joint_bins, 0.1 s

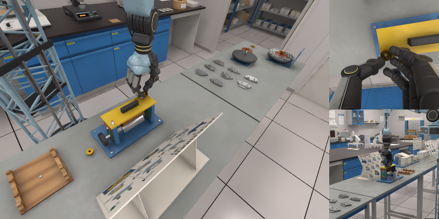R joints 30 62 27 124 80 -24 40, 537 -32 181, 1 1 -100, -71 -71 -1, 11, tips 0 -10 171, 30 20 178, 0 25 179, -30 9 174. Torso joints 883. Camera 700 -562 626, -8 70 -71, 97 20 9

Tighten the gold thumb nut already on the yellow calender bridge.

128 128 128 128 128 128 128 70 128 123 128 128 130 128 128 127 128 128 130 128 128
